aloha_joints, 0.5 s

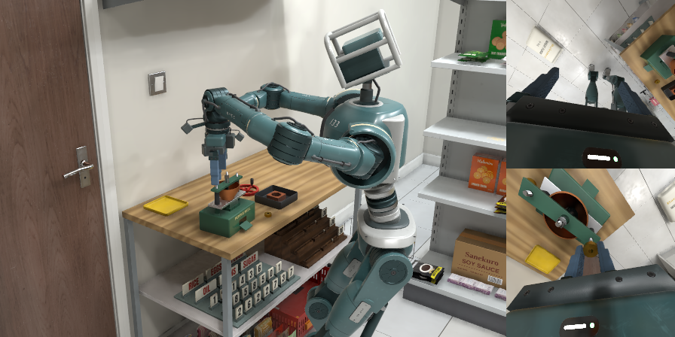R joints 97 22 -96 83 -84 88 -148, 510 -79 220, 0 -1 -100, -47 88 -1, 25. L joints 121 50 -103 101 112 -97 50, 442 238 353, 0 0 -100, 0 -100 0, 110. Torso joints 414. Base. Camera 184 1636 904, 11 -93 -35, -99 -11 0
[2.118, 0.866, -1.802, 1.754, 1.948, -1.697, 0.871, 1.00, 1.688, 0.389, -1.680, 1.445, -1.459, 1.527, -2.585, 0.23, 0.414, 0.000, 0.000, 0.000]

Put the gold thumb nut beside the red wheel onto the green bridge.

[2.118, 0.866, -1.802, 1.754, 1.948, -1.697, 0.871, 1.00, 1.655, 0.387, -1.689, 1.448, -1.482, 1.495, -2.650, 0.00, 0.414, 0.000, 0.000, 0.000]
